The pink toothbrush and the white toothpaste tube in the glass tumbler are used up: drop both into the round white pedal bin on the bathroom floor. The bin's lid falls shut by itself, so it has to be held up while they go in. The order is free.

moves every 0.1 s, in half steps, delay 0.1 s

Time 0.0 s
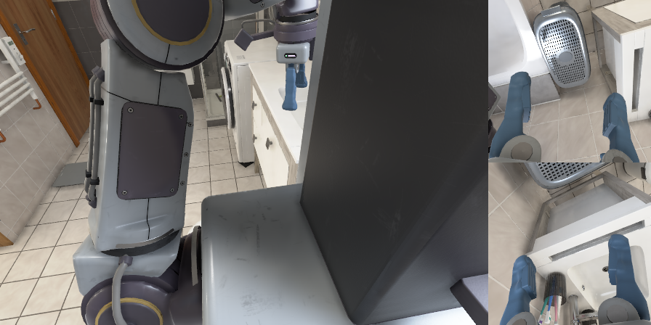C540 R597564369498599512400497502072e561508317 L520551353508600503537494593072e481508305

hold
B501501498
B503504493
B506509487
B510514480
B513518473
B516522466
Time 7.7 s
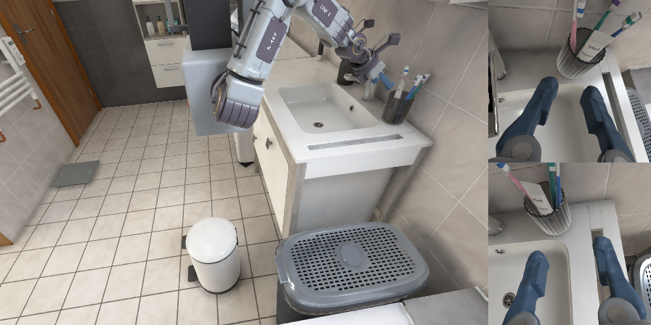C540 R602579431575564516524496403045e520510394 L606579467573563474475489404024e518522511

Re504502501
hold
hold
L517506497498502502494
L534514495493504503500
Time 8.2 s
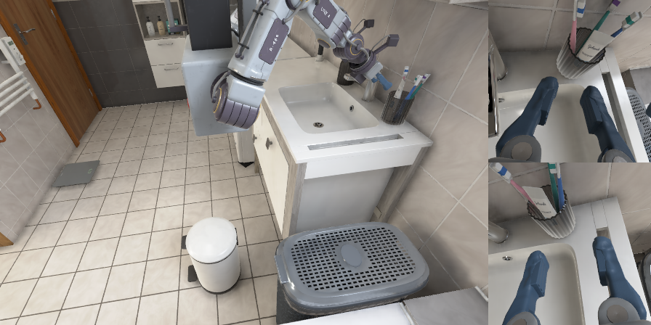C540 R603579433576563516520500402045e521511394 L606579467573563474475489404024e518522511

L555526489489508504500
L570532486487512505500
L579536486484512507500
L581536487482512506500
L579534484485512505500
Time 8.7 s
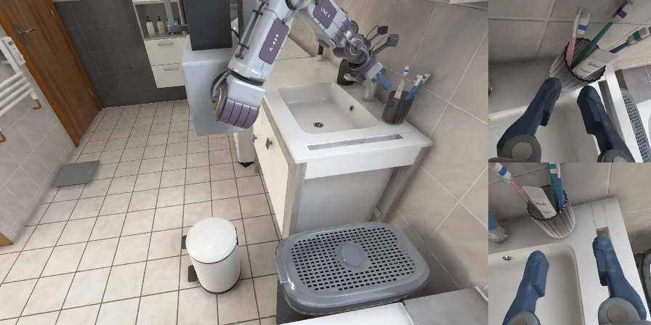C540 R603579432576563516520500402045e521511394 L619585464568563464470480407018e526530508

L574532481487510503500
L564526479489508502500
L554522477
L544518477
L536514477
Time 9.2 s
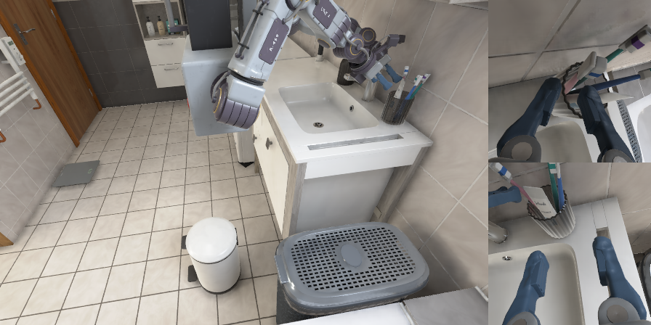C540 R603579433576563516520500402045e521511394 L632591460564562455465472411018e537545500

L522508482
L512504490
hold
hold
hold
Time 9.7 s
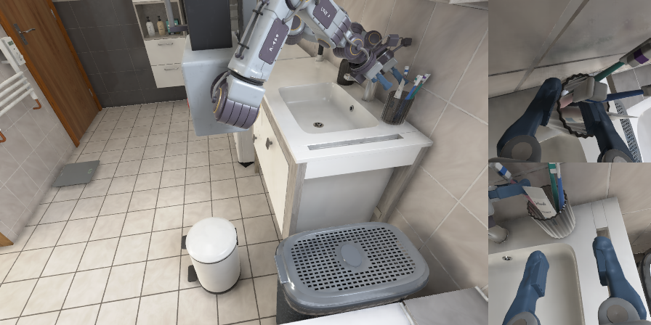C540 R603579433576563516520500402045e521511394 L636592458564562455465471411018e539552493

hold
L500500500500500500483
hold
hold
hold
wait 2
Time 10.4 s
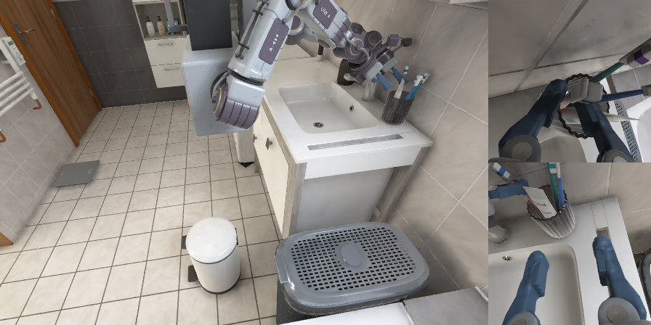C540 R603579432576563516520500402045e521511394 L636592458564562455465471411007e539552493

hold
hold
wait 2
Re511502486
Re533510460
Re554520440
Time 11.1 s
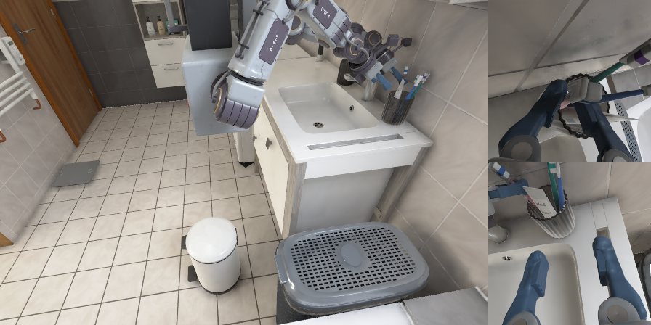C540 R603579433576563516520500402045e521511394 L636592458564562455465471411006e539552493

Re566530430
Re570542431
Re569550437
Re567560445
Re554554458 L500490502498500500500
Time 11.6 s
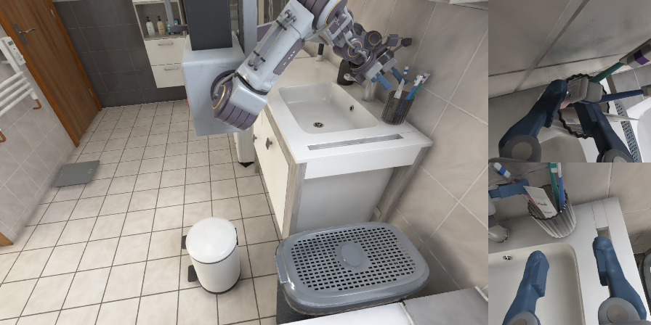C540 R602579433576563516521500402045e534517380 L636592458564562455465471411006e539552493

L498470508497500495500
L499446516493500492500
L496426526490500488500
L492412535489500485500
L489402543487502483500
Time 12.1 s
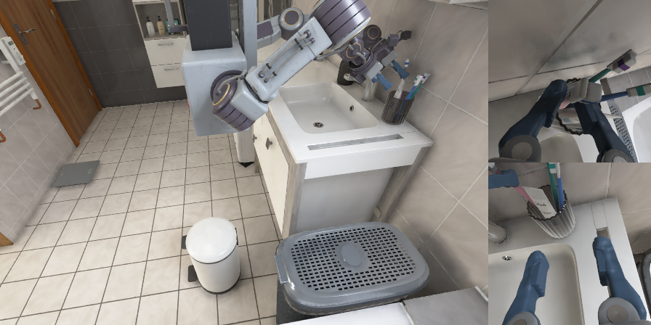C540 R603579432576563516520500402045e540524375 L636585460567558453464470412006e538548497

L474404546494500482500
L450414544503500484500
R507504508500504500500 L423430543515498489500
R519510518500512498500 L397446541528498496500
R538518533498520498500 L385458539535498499500e400410546
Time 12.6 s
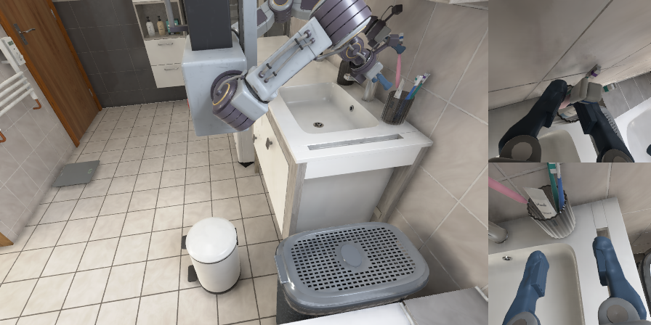C540 R603579433576563516520500402045e541524375 L629566469573549453461473412006e528534510

R555526549499530496500 L379466538539496500500
R567532559499536496500 L393472532537498500500
R574534567499540494500 L414478527531498500500
R571532560499536494500 L443486518520498502500
R563526548501528494500 L469492510
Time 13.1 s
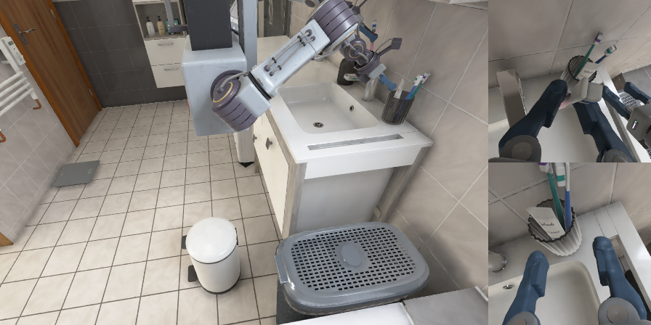C540 R614585442578562499499499400045e543532397 L606559476575557467463495407006e509518517

R555514547502516492500e488608596 L487498505
R546498543504504491500e494602566
R538506512501504494500e500584539
R534516485498508500500e503556517
R535524473495510503500e505536503
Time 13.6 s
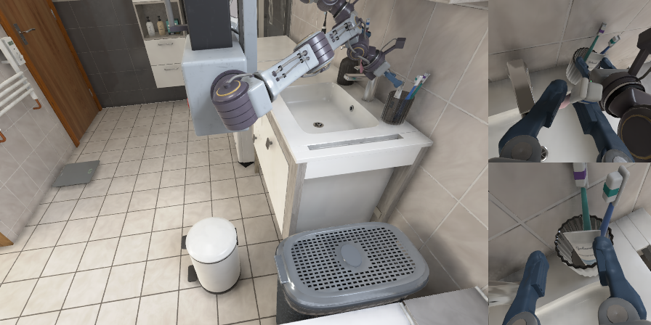C540 R626587452581559492489502401045e542552417 L603558478575559470463499407006e505516517

R536522475e506522499
R531518480497506503500
R521510488
hold
hold
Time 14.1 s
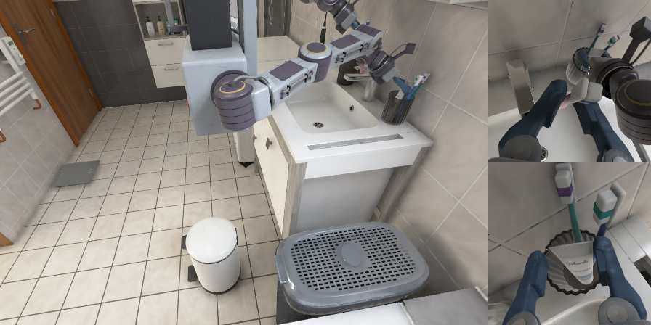C540 R632590448579560487484500401045e543557418 L603558477575559470463499407006e505516517

hold
hold
hold
R500500500500500500460
R500500500500500500460
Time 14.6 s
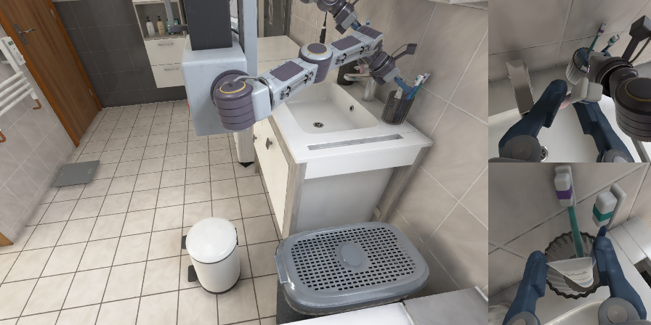C540 R632590448579560487484500401045e543557417 L603558477575559470463499407006e505516517

R500500500500500500460
hold
R500500500500500500462
hold
hold
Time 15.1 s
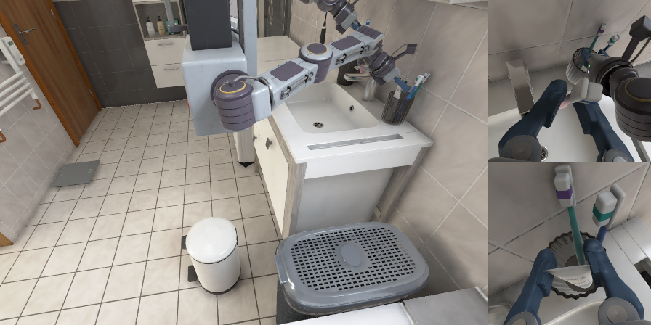C540 R632590448579560487484500401026e543557417 L603558477575559470463499407006e505516517

hold
hold
hold
R498480500500500498500e504492493
R496460501499500496500e507484485
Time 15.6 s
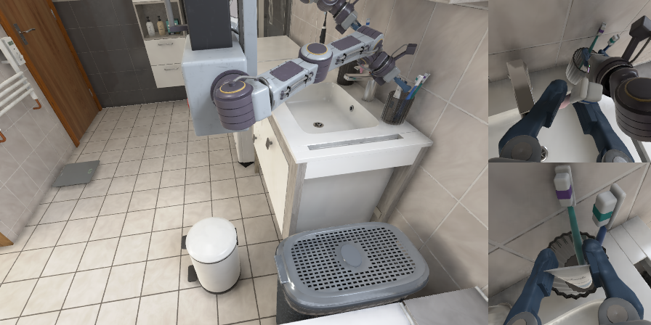C540 R632590448579560487484500401025e543557417 L603558477575559470463499407006e505516517

R494434501497500493500e511476476
R492418500498500489500e506468481
R487404501499500487500
R481398502499498487500
R468406497500492492500
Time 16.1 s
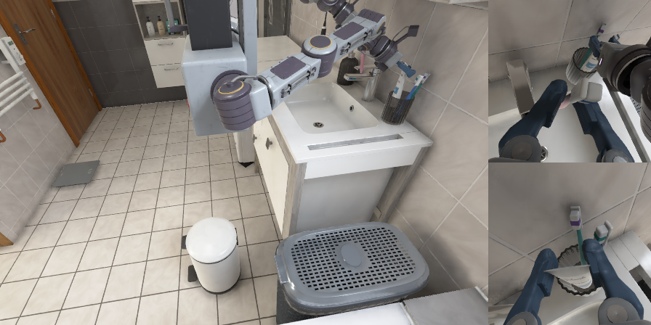C540 R631575448583554487485500401025e544552414 L603558477575559470463499407006e505516517

R457422491499484496500
R453448482500480502500
R454472478499478506500
R456478484501476504500e520470427
R457490481500476508500e504448425
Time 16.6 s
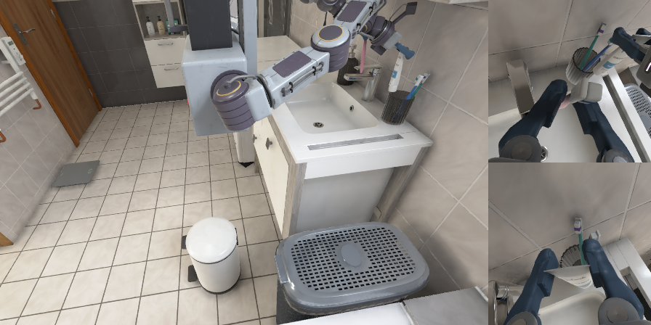C540 R622562447585553497497500400025e548545403 L603558477575559470463499407006e505516517

R454498476499476512500e500448424
R459506473497480514500
R472506480
hold
hold
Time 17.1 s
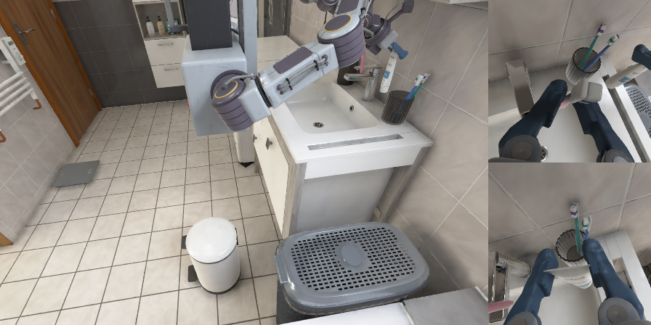C540 R614561443582557509511500401025e549537389 L603558477575559470463499407006e505516517

hold
hold
B499500500
B495500499
B488500496
B480501494
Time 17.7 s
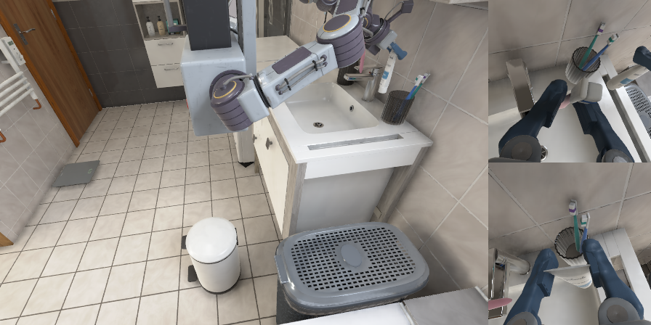C540 R613561442581557509511500401025e548537388 L601557477575559470463499407006e505516517

B473501492
B466502490
B460502488
B455502487
B449502485
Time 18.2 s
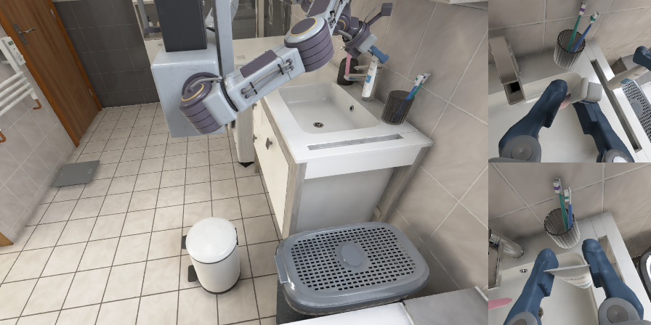C540 R595561435582557506507500400025e531537385 L585558471574559467460499409006e492516514

B444503483
B440503482
B437503482
B434504481
B431504479
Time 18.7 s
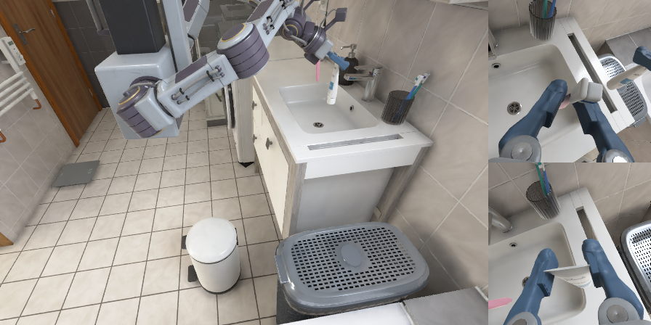C540 R563561425582557501501500400025e497537379 L555558461571559462454499411006e466516511

B430504479
B429504479
B429504479
B429504479
B431504480
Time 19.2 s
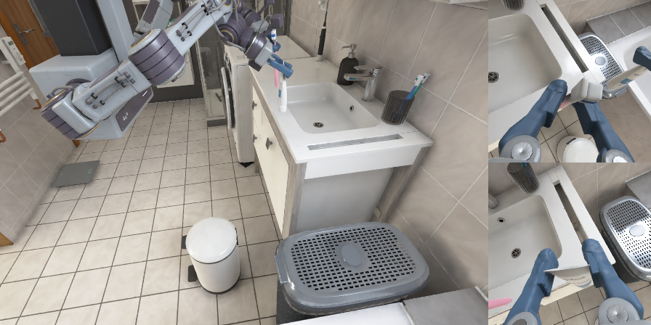C540 R523561415582557494493500400025e454537375 L518558452568559457447499415006e434516509

L500500500 B433504480
B436503481
B440503482
B444503483
B448503485
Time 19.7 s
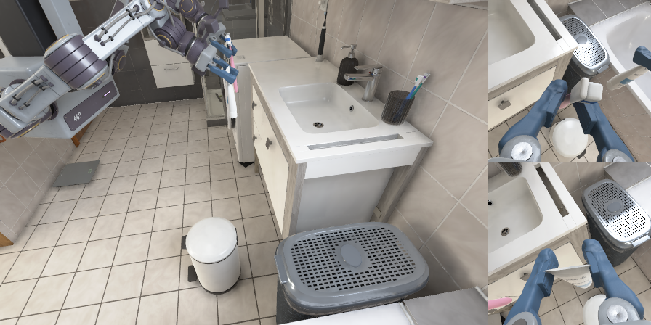C540 R487561409581557488485500401025e413537374 L484558446565559452441499420006e403516509

B454502486
B460502488
B466502490
B472501492
B479501494
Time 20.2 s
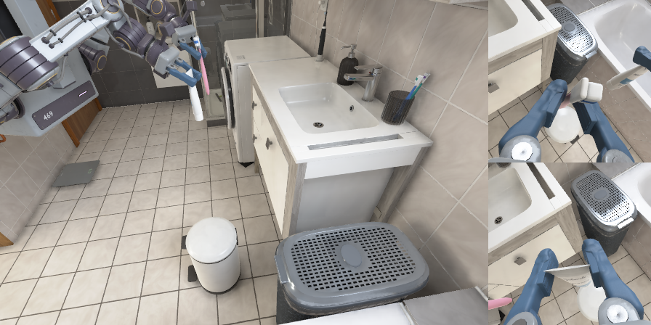C540 R463561407580557484481500402025e386537375 L462558444562559449437499422006e383516511

B486500496
hold
hold
R502498500
hold
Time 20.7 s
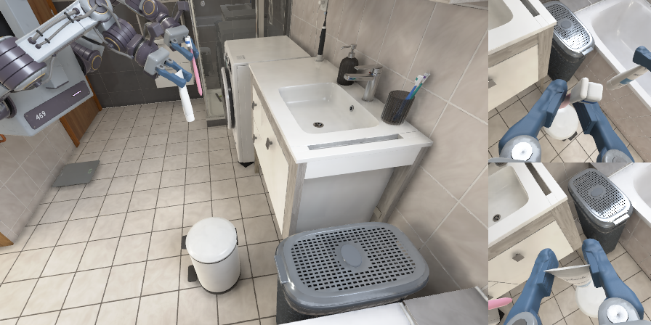C540 R458561407580557483480500402025e379537376 L458558443562559448436499423006e378516511

hold
hold
R500502500 L500502500
R500510500e500510500 L500510500e500510500
R500520500e500522500 L500520500e500522500
R500532500e500534500 L500532500e500534500
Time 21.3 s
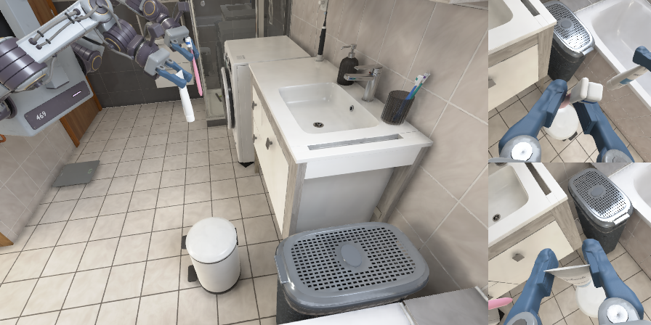C540 R458562407580557483480500402025e379537376 L458559443562559448436499423006e378516511

R500542500e500542500 L500542500e500544500
R500554500e500550498 L500554500e500550500
R500564500e501558496 L500564500e502556500
R500566500e503560497 L500566500e502558500
R500562500e500558498 L500562500e502556500
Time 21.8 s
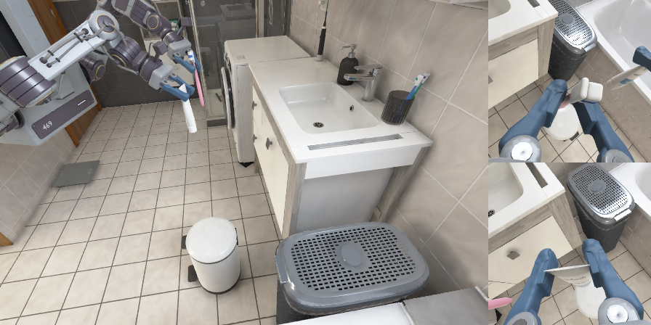C540 R458572407580557483480500402025e379546375 L458569443562559448436499423006e378525511

R500556500e500556498 L500556500e500554500
R500554500e500554500 L500554500e500554500
R500554500e500554500 L500554500e500554500
R500552500e500554500 L500552500e500554500
R500554500e500554500 L500554500e500554500
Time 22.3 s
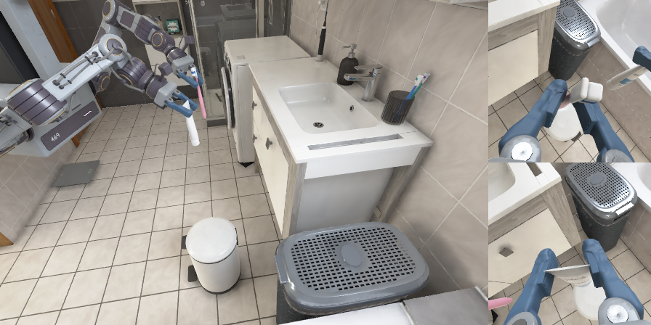C540 R458584407580557483480500402025e380558375 L458581443562559448436499423006e378536511

R500552500e500554500 L500552500e500554500
R500554500e500554500 L500554500e500554500
R500552500e500554500 L500552500e500554500
R500552500e500552500 L500552500e500554500
R500554500e500552500 L500554500e500554500
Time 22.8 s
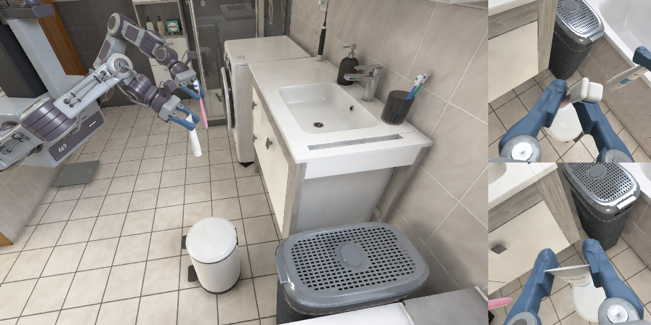C540 R458595407580557483480500402025e380570375 L458592443562559448436499423006e378548511

R500552500e500552500 L500552500e500554500
R500552500e500554500 L500554500e500554500
R500552500e500554500 L500552500e500554500
R500554500e500554500 L500554500e500554500
R500556500e500554500 L500554500e500554500
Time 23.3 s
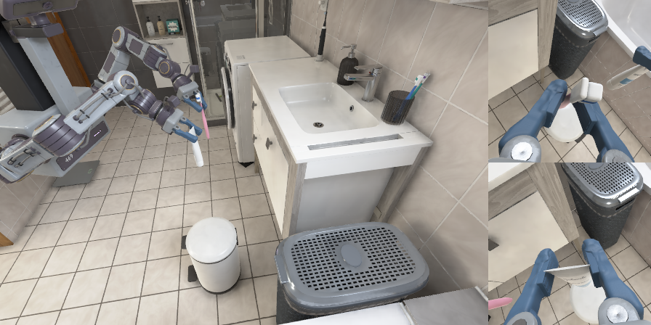C540 R458607407580557483480500402025e380581375 L458603443562559448436499423006e378559511

R500552500e500552500 L500552500e500554500
R500552500e500552500 L500552500e500552500
R500550500e500552500 L500552500e500552500
R500552500e500552500 L500552500e500552500
R500552500e500552500 L500552500e500552500
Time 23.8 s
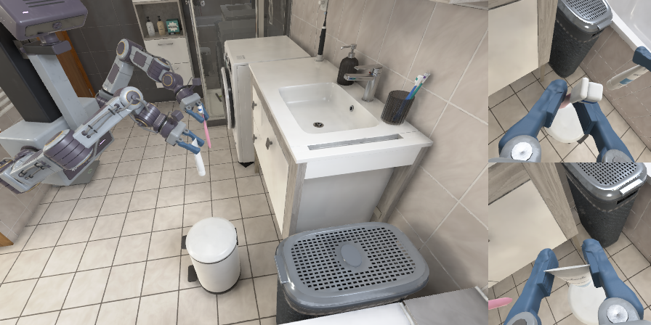C540 R458618407580557483480500402025e380592375 L458614443562559448436499423006e378570511

R500546500e498550502 L500546500e498550500
R500538500e497546503 L500538500e496548499
R500526500e497534503 L500526500e496536499
L500516500
R500506500
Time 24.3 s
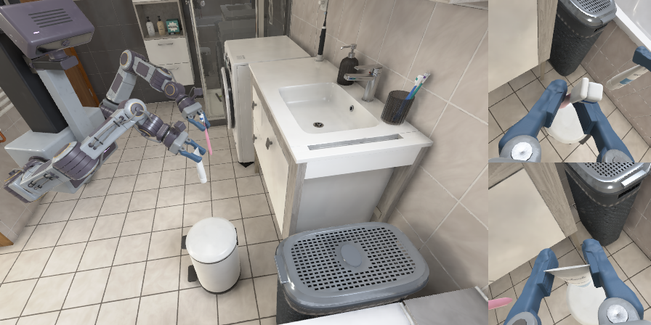C540 R458626407580557483480500402025e379602376 L458622443562559448436499423006e378580511

hold
hold
R491518496500498500500 L491520504
R479536491e495502468 L481542510502502502500
R463562484500494502500e489498448 L466572517503504503500
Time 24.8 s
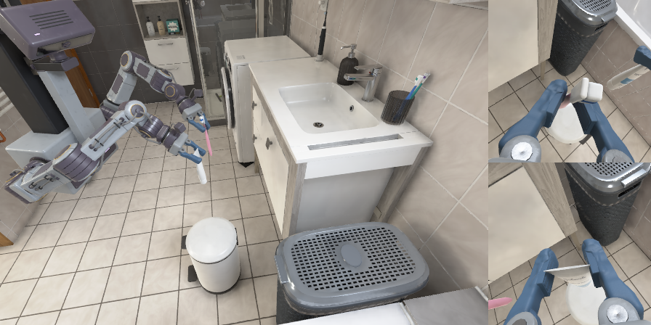C540 R457627407580557484480500402025e379603375 L457624444562559448436499423006e378581512

R447584478501492504500e482494439 L454596523505506505500
R438602474501490506500e477492436 L446614525505506505500
R432612473500490508500e476490442 L441624528505506505500
R428618472500490508500e476490452 L439628528505506505500
R429618470500490508500e483504453 L438628530505506505500
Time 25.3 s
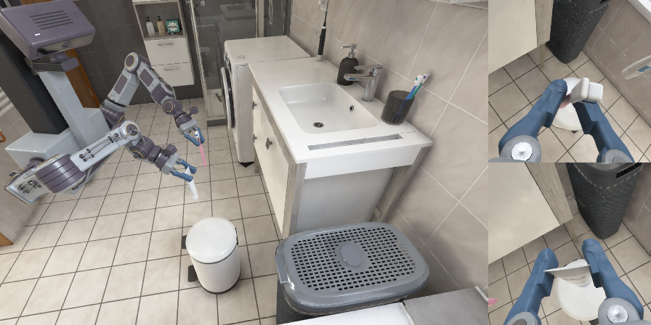C540 R446646402581558488486499401025e376602363 L447645449558562448433500425006e379585518

R429618470502490509500e492524453 L438628530505508507500
R429614470503490507500e498540454 L440628530505508505500
R430614473501490506500e499550455 L440628530505508505500
R430614473501490506500 L442628531505508505500
R430614473501490506500 L444628531505512505500
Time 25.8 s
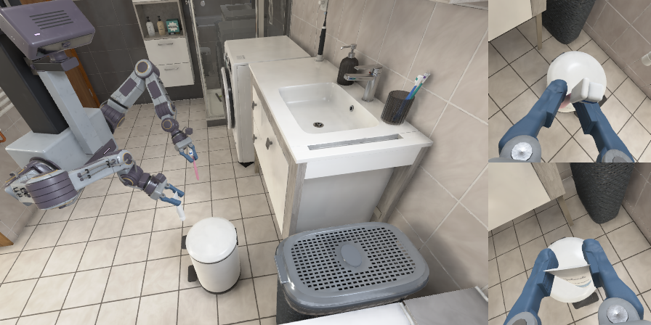C540 R432670396579561494493500400025e374606354 L435672455553566447429500429006e384594525

R430614475501490504500 L447630529505516505500
R431616477501490504500 L449630530505520505500
R432616481501490504500 L451632530505522505500
R435614486501490504500 L456628532505526503500
R437612489502490502500 L460626532505528503500
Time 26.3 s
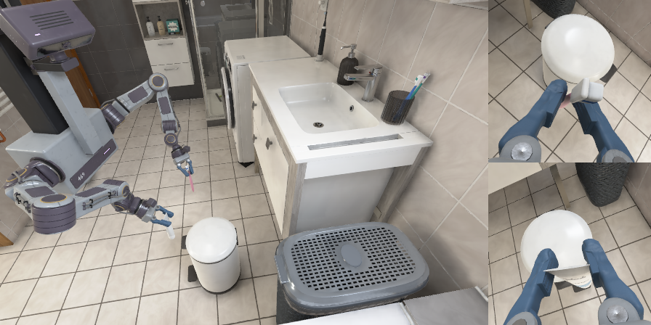C540 R418694392577564500500500400025e373620345 L424699461544570443421500439006e391611529

R438612493500490502500e520524521 L463622531505530503500
R442610492500490500500e557516580 L465620529505532503500
R447610491498490500500e577532629 L472606527503532503500
R451610491498490498500 L479584522503526503500
R451612498498490498500 L487554514502518500500
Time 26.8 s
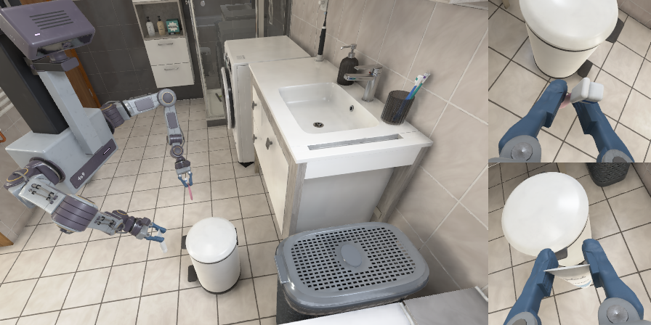C540 R405719390575566505507500400025e378629352 L417724467529572438410500457006e396629528

R451616508500490498500 L492528507502510500500
R452616516500490498500
R453614521500490498500 L500502500
R459598520
R466578517502494500500
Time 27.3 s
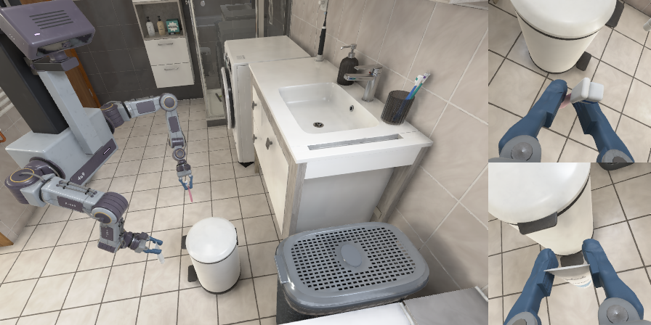C540 R396743392576564510514499401025e383652375 L416729468525573437407500463006e397633527

R477550511
hold
hold
hold
hold
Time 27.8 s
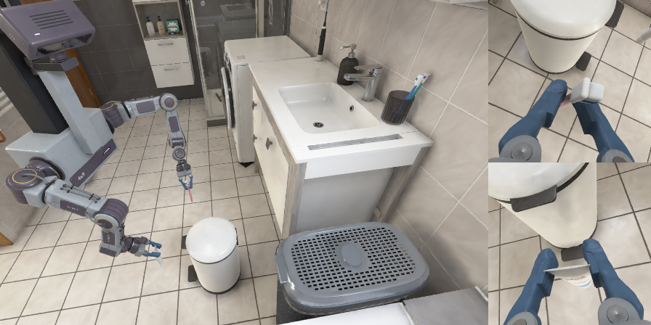C540 R392751393575565512515500401025e379662377 L416729468525573437407500463006e397633527

R508514510
R520528523
R537546539
R547556549
R554564553500500500500
R556564553
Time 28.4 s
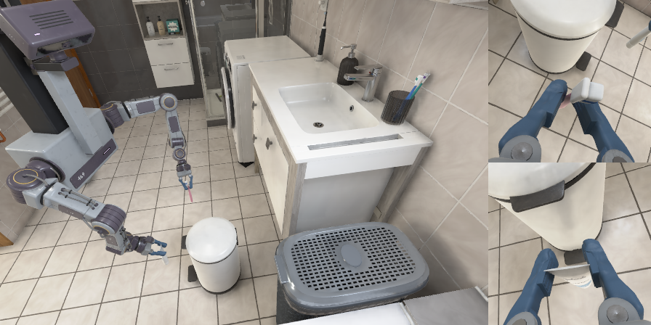C540 R397758399576564512515500401025e376666374 L416729468525573437407500463006e397633527

R556550543
R555532530
R553514520
R548502512
R537488508
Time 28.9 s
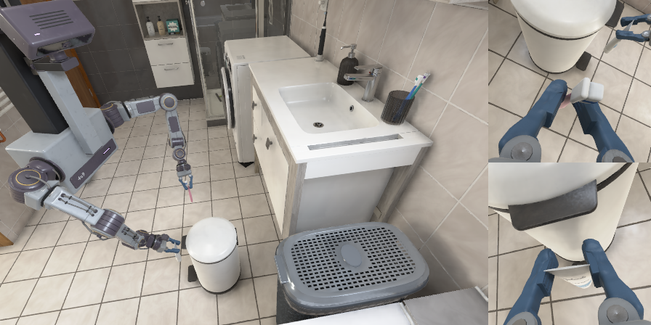C540 R409767407576564512515500401025e371674377 L416729468525573437407500463006e397633527

R523474505
R512460501497500503500
R506448499498500510500e532450466
R508432500497500516500e535434452
R512418501496500520500
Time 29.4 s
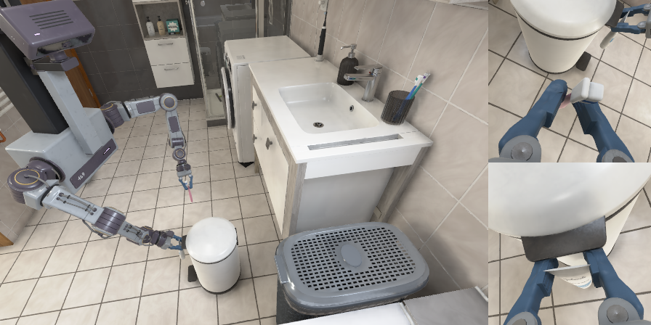C540 R413762408574566511515500401025e375669375 L416729468525573437407500463006e397633527

R520406504497500524500
R527398506496498526500
R535396510496498526500
R541396509497500524500
R547398508496500518500
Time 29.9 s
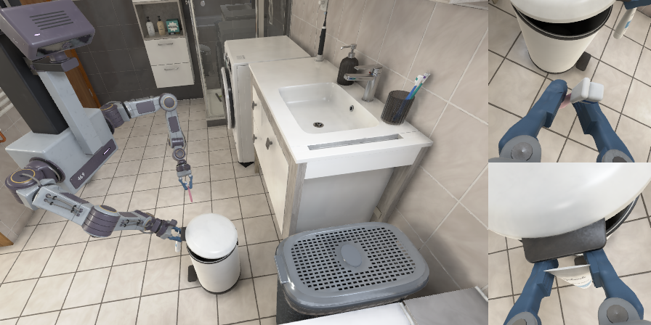C540 R416743409562578510516500401025e380652363 L416729468525573437407500463006e397633527

R556400508e510440490
R565404510499500496500
R571408511502500482500
R579414511504500470500
R581422511506500464500
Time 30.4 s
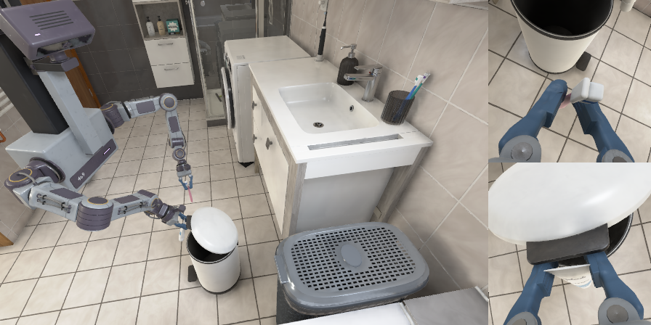C540 R428723411559580509516500401025e382640361 L416729468525573437407500463006e397633527

R573436512506500464500
R560452509504500470500
R538470506504500480500
hold
R506494501
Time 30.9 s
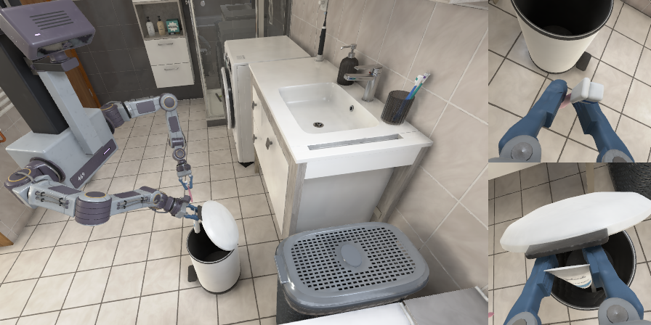C540 R441711413575565512516499401025e383635362 L416729468525573437407500463006e397633527

hold
hold
R500500500500500500520 L510498484498498500500
L522494464496496499500
L538490437495494497500
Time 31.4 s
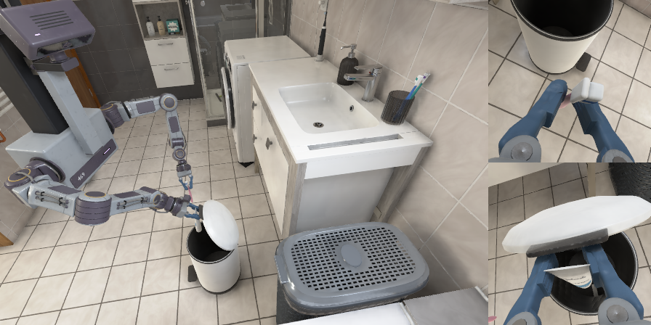C540 R442710413576564512516500401025e383635362 L416729467526573436407500462006e397633526

L549486416493492496500
L556482402491492494500
L559482396489492494500
L559486396489492496500e519526441
Re498504498 L559494398489490496500e515534438
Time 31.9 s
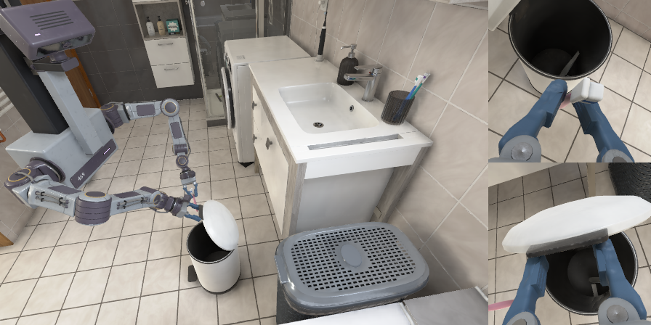C540 R442710413576564512516500401045e383635362 L427726449531568434409500458006e402636516

L553512407489490496500e512546433
L544532417491492494500e506558432
L536548430493494494500
L529556441493494494500
L523554452495494497500
